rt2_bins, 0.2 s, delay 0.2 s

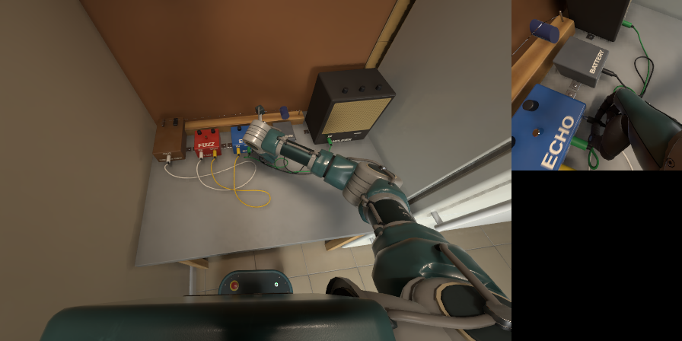R 585 -28 28, 31 43 -85, 9 -90 -42, 1, tips 18 35 106, 19 56 108, 7 45 62, -10 43 56, -22 42 51. Base. Head -1 59. Camera 122 -4 669, 51 -1 -86, -2 -100 0

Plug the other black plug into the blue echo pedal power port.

0 130 129 128 128 128 128 255 128 128 128 128 128 128 128 128 128 128 128 128 128 128 128 128 128 128 128 128
